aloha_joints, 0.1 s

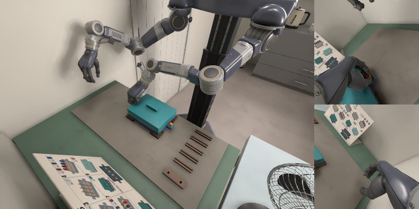R joints 55 59 -41 76 57 -86 -23, 567 -386 205, 0 1 -100, 94 34 0, 34, tips 15 22 125, 24 71 125, 7 71 126, -10 40 66, -22 39 60. L joints -19 68 -90 65 32 -69 82, 461 -215 61, 1 -4 -100, -97 26 -2, 6, tips 15 -37 124, 24 -58 125, 6 -58 125, -10 -43 56, -22 -42 51. Torso joints 598. Base. Camera 888 269 656, -57 -43 -70, -62 79 2
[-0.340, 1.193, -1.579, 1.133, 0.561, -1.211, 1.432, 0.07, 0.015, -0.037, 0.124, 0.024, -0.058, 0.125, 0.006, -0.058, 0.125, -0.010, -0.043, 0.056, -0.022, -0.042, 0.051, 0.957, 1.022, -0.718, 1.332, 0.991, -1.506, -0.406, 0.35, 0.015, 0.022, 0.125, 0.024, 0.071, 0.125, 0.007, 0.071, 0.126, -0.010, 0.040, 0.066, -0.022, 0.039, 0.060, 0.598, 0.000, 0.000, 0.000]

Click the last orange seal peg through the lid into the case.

[-0.342, 1.189, -1.579, 1.127, 0.566, -1.211, 1.429, 0.00, 0.015, -0.042, 0.122, 0.023, -0.054, 0.124, 0.006, -0.054, 0.123, -0.010, -0.043, 0.055, -0.022, -0.042, 0.051, 0.956, 1.025, -0.717, 1.330, 0.992, -1.507, -0.406, 0.35, 0.015, 0.022, 0.125, 0.024, 0.071, 0.125, 0.007, 0.071, 0.126, -0.010, 0.040, 0.066, -0.021, 0.039, 0.060, 0.598, 0.000, 0.000, 0.000]
